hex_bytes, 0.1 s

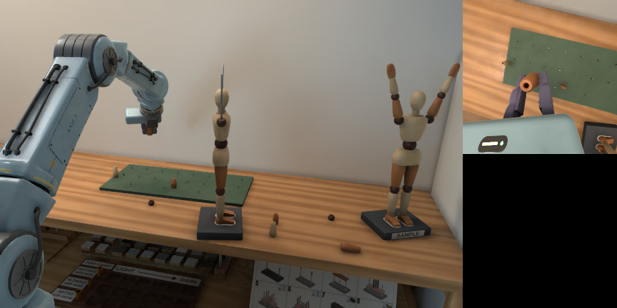R -243 352 1177, -10 83 54, 98 -1 21, 20. Camera 541, 1 34 94, 100 -2 0

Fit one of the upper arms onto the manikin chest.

7E28A96F876779C895C89
